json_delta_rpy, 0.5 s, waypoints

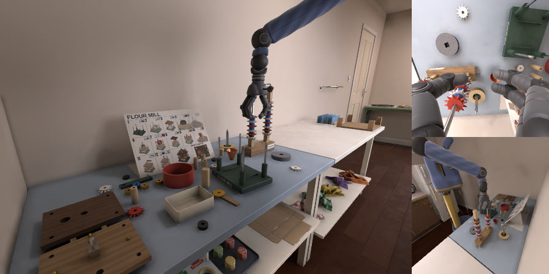R 177 -850 229, 2 1 -100, 94 34 2, 46, tips 0 -35 161, 15 33 162, -15 33 162. Base. Camera 608 8 376, -19 -95 -25, -98 20 -1

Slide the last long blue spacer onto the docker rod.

{"arm": {"position": {"x": 139.0, "y": 37.3, "z": -26.7}, "rotation": {"roll": 1.5, "pitch": -0.3, "yaw": 9.4}, "grip": 0.19, "thumb": {"thumb_x": 0.0, "thumb_y": 13.6, "thumb_z": -5.5}, "index": {"index_x": 0.0, "index_y": -7.8, "index_z": -4.1}, "middle": {"middle_x": 0.0, "middle_y": -7.9, "middle_z": -4.1}}}
